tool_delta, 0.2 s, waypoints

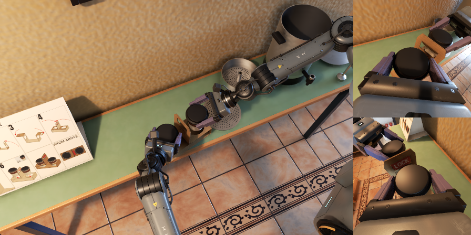R 65 1032 559, -84 50 -20, -24 0 97, 88. L -49 1030 475, 21 50 84, 97 0 -25, 88. Base. Camera 1177, -1 88 47, 100 1 0

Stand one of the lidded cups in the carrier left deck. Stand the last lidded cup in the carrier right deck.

R483499513500500500494 L482502512500500500494 B500500500
